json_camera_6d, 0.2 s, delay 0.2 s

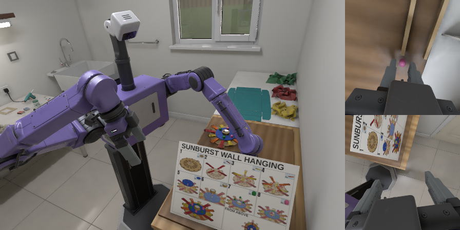R -103 99 598, 39 79 47, -2 52 -85, 94. L 327 291 906, 9 85 52, -44 50 -75, 28. Base. Camera 791, -9 -85 -52
{"right": {"position": [-0.103, 0.099, 0.598], "rotation": [0.919, -0.326, -0.221, -0.020, 0.524, -0.852], "gripper": 0.094}, "left": {"position": [0.327, 0.291, 0.906], "rotation": [0.895, 0.162, -0.415, -0.437, 0.501, -0.747], "gripper": 0.028}, "base": [0.000, 0.000, 0.000]}

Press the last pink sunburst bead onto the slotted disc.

{"right": {"position": [-0.103, 0.099, 0.598], "rotation": [0.919, -0.326, -0.222, -0.019, 0.524, -0.851], "gripper": 0.094}, "left": {"position": [0.328, 0.304, 0.913], "rotation": [0.896, 0.163, -0.414, -0.437, 0.501, -0.747], "gripper": 0.000}, "base": [0.000, 0.000, 0.000]}
